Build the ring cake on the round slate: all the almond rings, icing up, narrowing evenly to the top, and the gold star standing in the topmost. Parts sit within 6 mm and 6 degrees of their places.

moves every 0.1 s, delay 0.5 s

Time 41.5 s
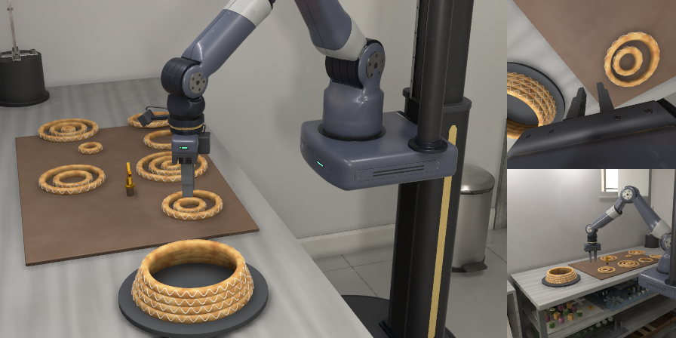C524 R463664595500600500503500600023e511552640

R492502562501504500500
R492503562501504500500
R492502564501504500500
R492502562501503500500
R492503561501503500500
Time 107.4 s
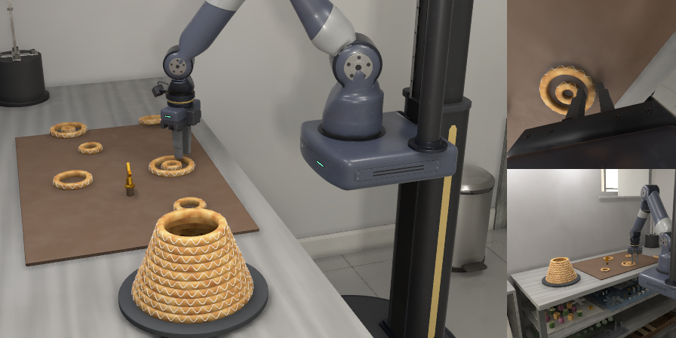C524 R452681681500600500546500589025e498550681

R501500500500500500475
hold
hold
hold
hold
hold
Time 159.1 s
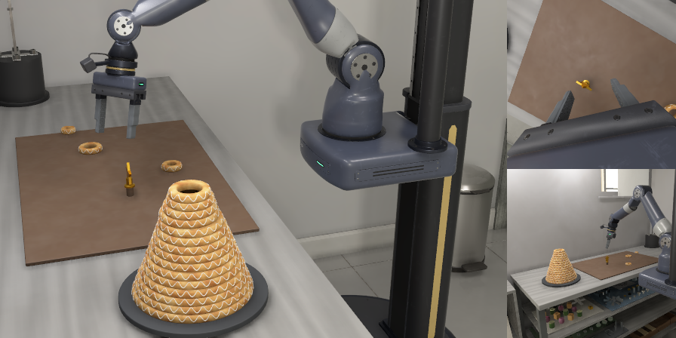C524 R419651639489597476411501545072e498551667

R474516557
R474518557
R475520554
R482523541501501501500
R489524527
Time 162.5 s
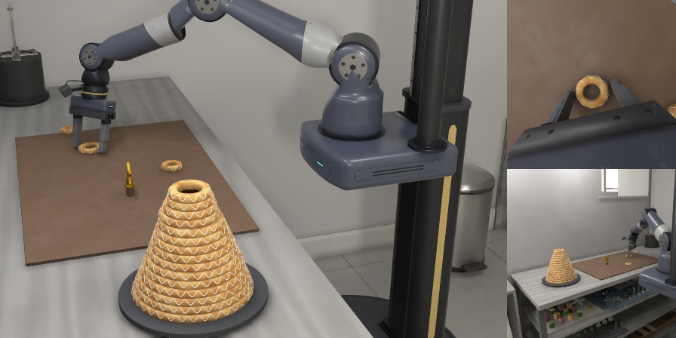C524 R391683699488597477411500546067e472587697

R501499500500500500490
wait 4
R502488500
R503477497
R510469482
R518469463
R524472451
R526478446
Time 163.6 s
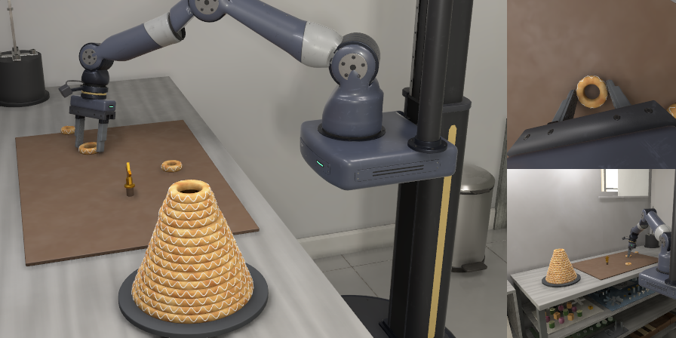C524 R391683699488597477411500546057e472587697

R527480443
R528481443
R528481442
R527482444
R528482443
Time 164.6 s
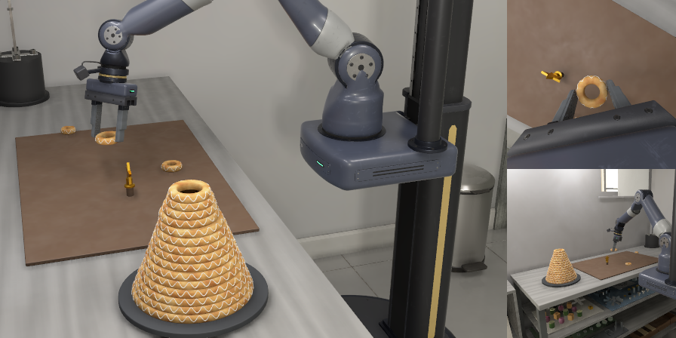C524 R414658650488597478411500546057e491557674

R527482445
R527482443
R527481442
R527481444
R527482445
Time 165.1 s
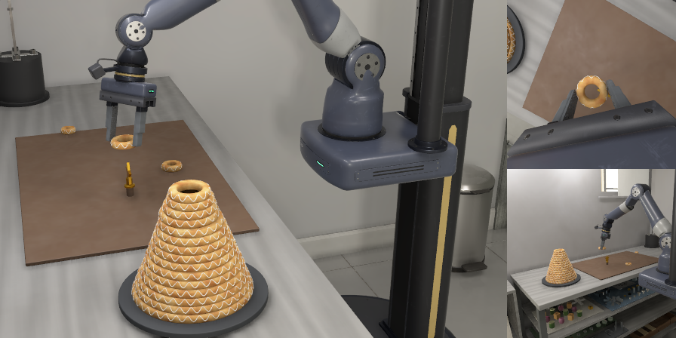C524 R428648618488597477411500546057e503549661

R527482444
R527482443
R526482444
R526481445
R527482444
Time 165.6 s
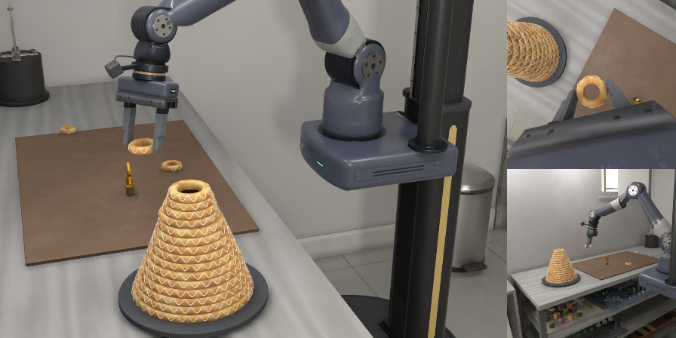C524 R443638587488597477411500546057e511547649

R528483443
R526487446
R520498458
R514508471
R507510486
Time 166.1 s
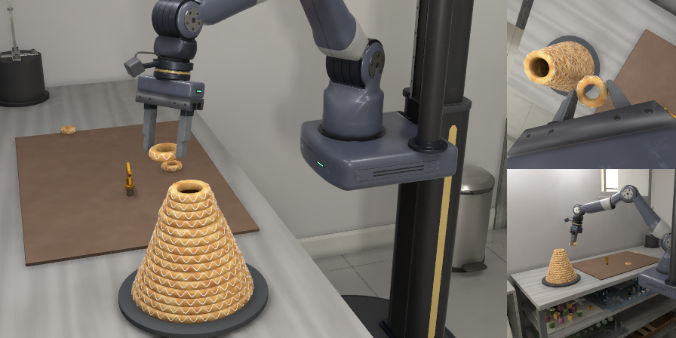C524 R458629555488597478411500546057e516552635

R503507497
hold
R500500502
hold
hold
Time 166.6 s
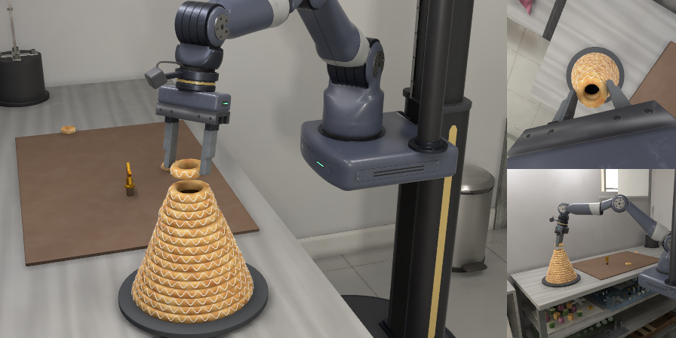C524 R469628531488597478411500546057e519566618

hold
hold
hold
R500499503
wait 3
R501505501
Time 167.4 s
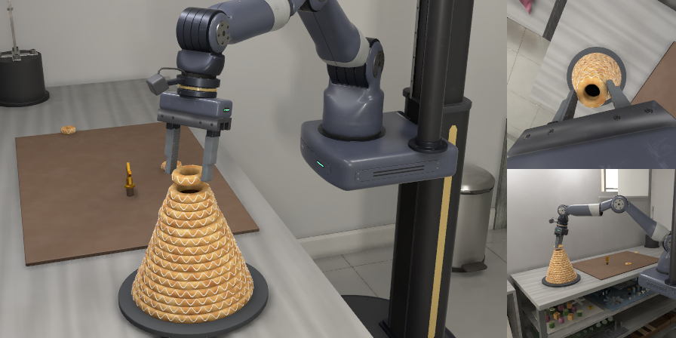C524 R469629531488597477411500546057e519566618

R500510501
R500510501
R500506501500500500512
R501503501
hold
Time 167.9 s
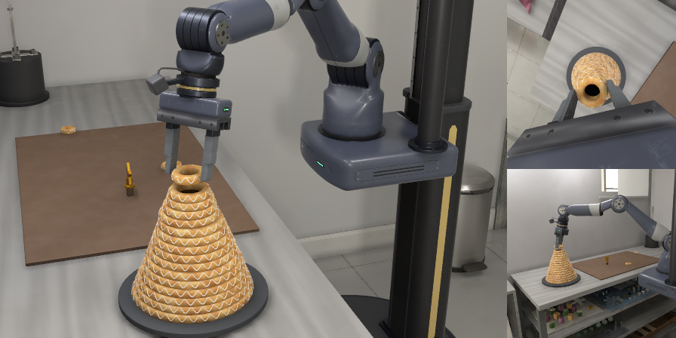C524 R469630532488597477411500546057e519566618

hold
hold
hold
R500490501
R500480504499500500493
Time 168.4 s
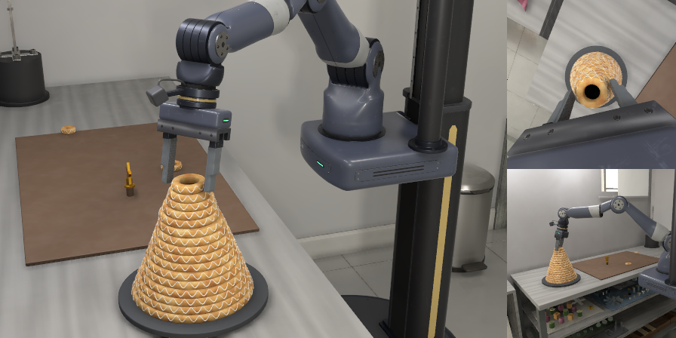C524 R468633531488597477411500546069e518567617

R498476519
R495478537
R492488551
R491500559499500501500
R491508562
R491512560
R491517558500500500500
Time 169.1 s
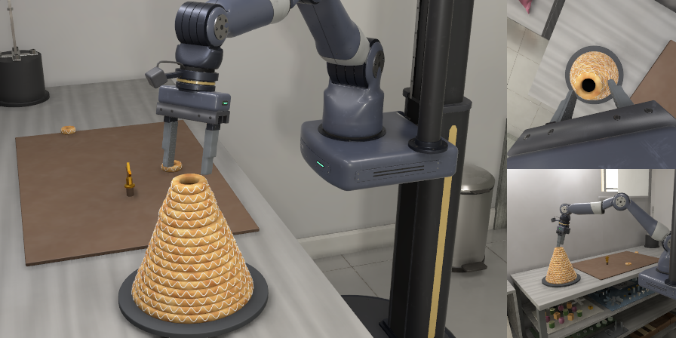C524 R468626537488597477411500545062e519563621

R491520558499500500500
R491521558
R491521559499500501500
R491521559
R492521557
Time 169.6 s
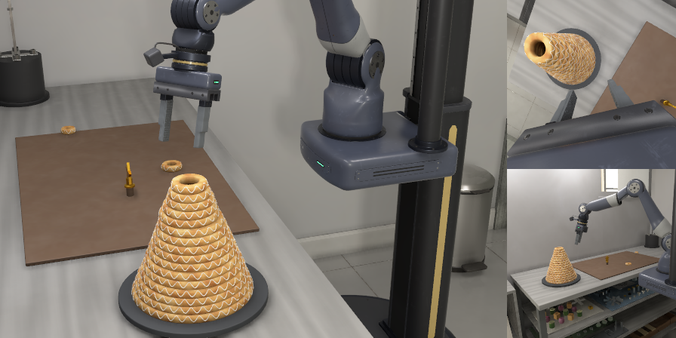C524 R462630571487596475411500545062e523544645

R492521557500501501500
R491521557499501501500
R491521556
R491522557500500500500
R491521557500500501500
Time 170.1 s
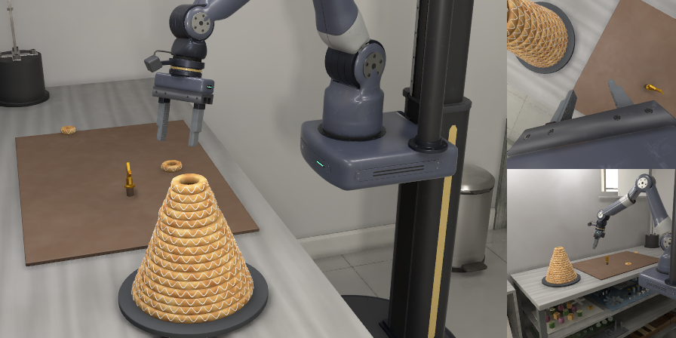C524 R457641599487595473411500545062e523539656

R491521556499500501500
R491522557
R491522557
R492524556
R492526551500500501500
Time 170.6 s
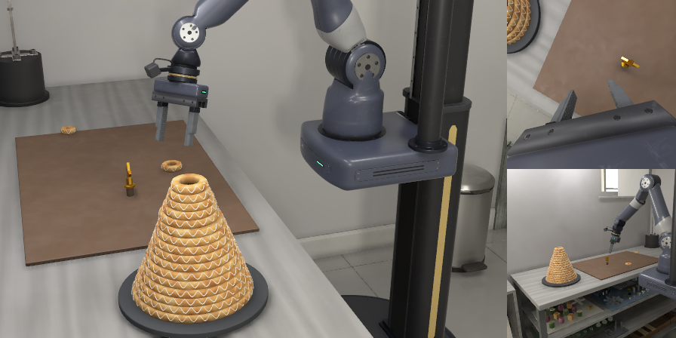C524 R452653631486595471411501546062e519538667

R494526536
R497525522
R499517509
R500509503
R501503500
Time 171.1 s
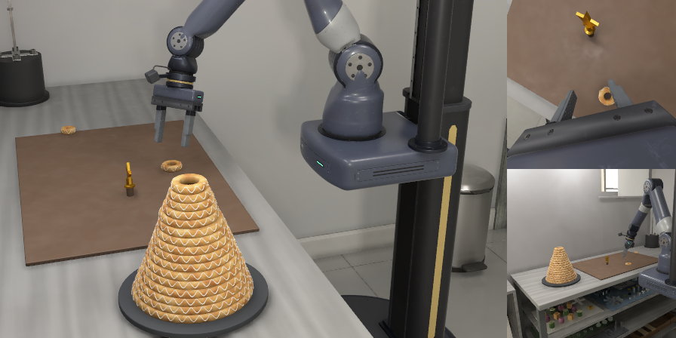C524 R447667664484594469411500546062e506544681

R501501500
hold
hold
hold
hold
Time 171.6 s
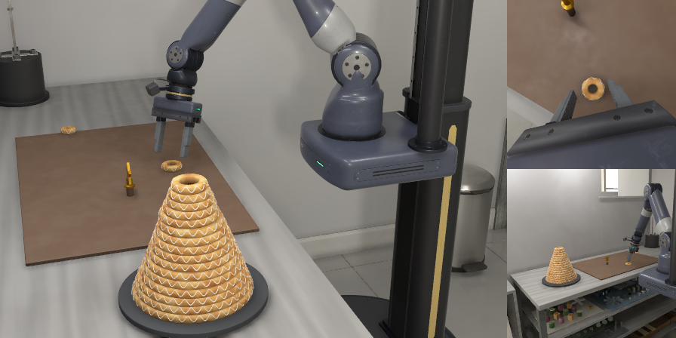C524 R446675670484594469411500546062e500548685

R501500499
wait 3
R500505499
R499512499
R499515499
R500514499
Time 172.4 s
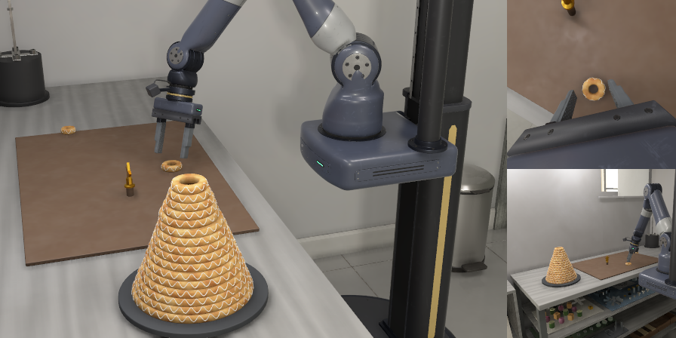C524 R446676669484594470411500546062e500548684

R501510500
R501506500
hold
R500501500
R500500500500500500460
R500499500500500500460
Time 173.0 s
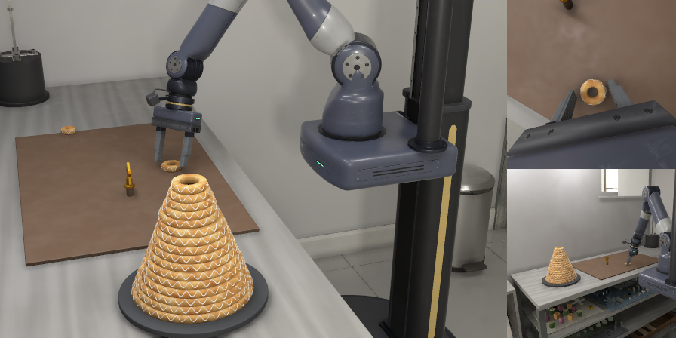C524 R445681669484594470411500546062e495552684

R500499501500500500460
R501500501500500500460
R501500500500500500490
R501499500500500500490
R500499500500500500490
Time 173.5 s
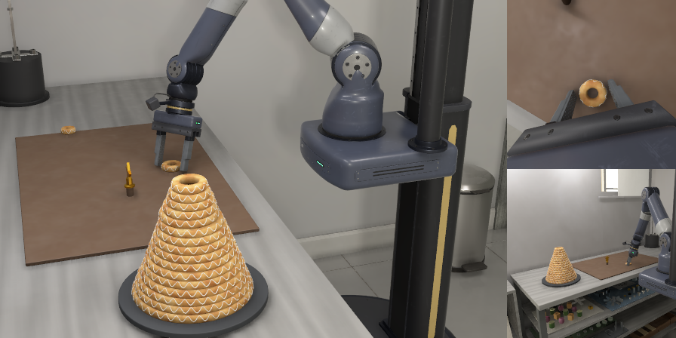C524 R445683669484594469411500546059e494553684

R500500500500500500490
R501500500
hold
hold
R500490500
R501479498
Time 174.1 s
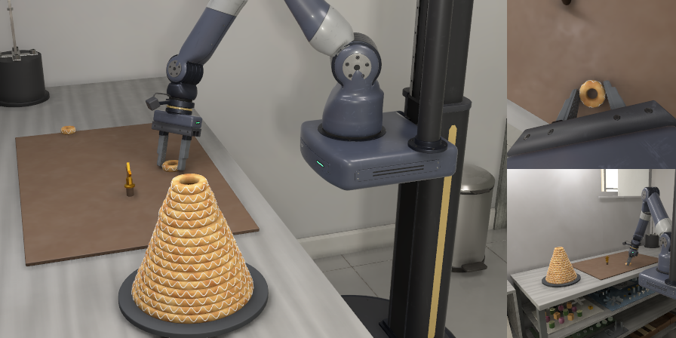C524 R445683669484594470411500546047e494553684

R504470484500501500500
R506465469
R508467455500502500500
R509473449499503500500
R510474444499503500500
R510475444499502500500
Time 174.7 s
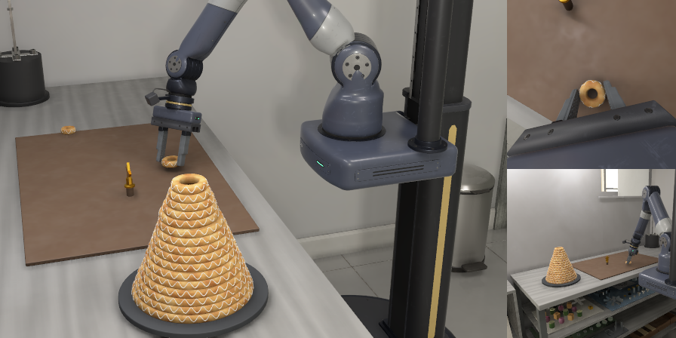C524 R446677668484594470411500546047e500548682

R509476445499503500500
R509476445499503500500
R510475444499503500500
R510475444499504500500
R509475444499504500500
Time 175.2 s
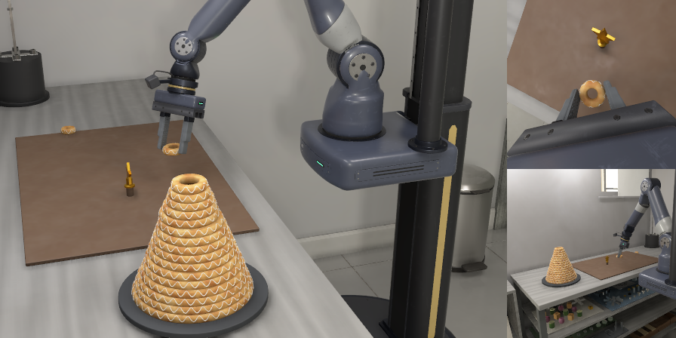C524 R450661641483594471413500550047e514540670

R510475444500504500500
R510476445500504499500
R510475445499503499500
R509475444499503500500
R509476445499504500500
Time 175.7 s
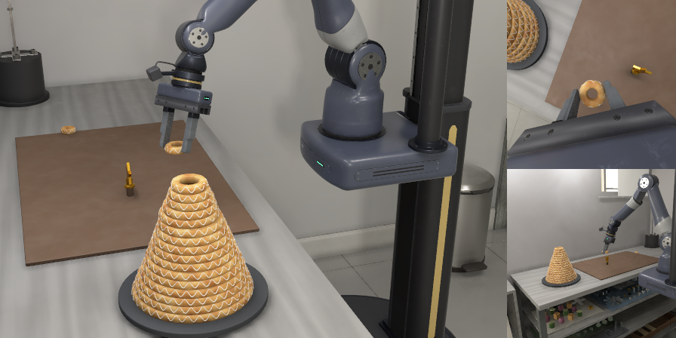C524 R455648610481594472417500556047e523538660

R510476444499504500500
R510476445499503500500
R510477444499502500500
R510479443500502500500
R510483443500503500500
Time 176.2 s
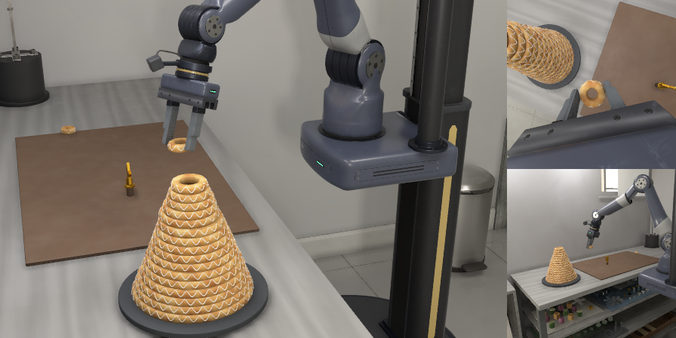C524 R460636582479594473420500561047e525540651

R509488446
R507499460499501501500
R505510474
R502511488
R500506498499500500500
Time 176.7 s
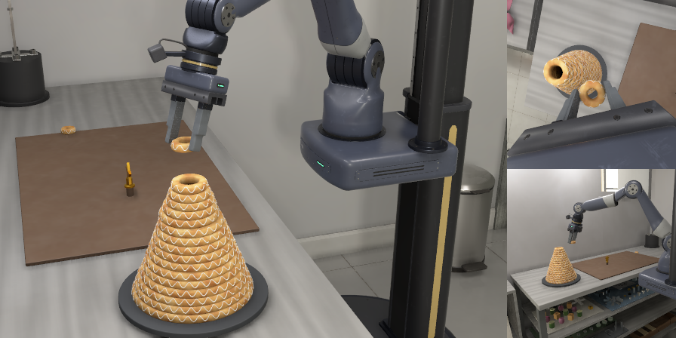C524 R466623547478594475425500566047e524552630

R500502502
hold
hold
hold
hold
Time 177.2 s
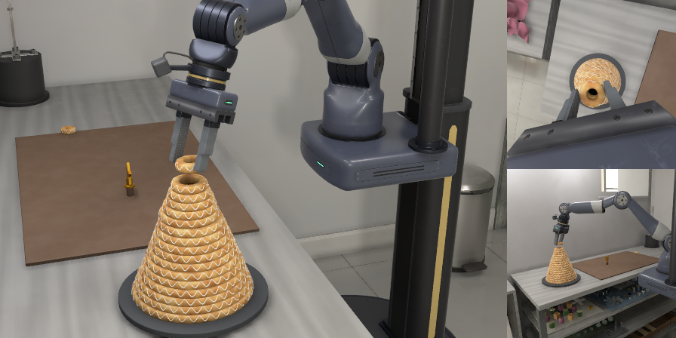C524 R468625531477594475426499567047e523561620

hold
R501498502
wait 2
R500499502
hold
R500502501
R500508499
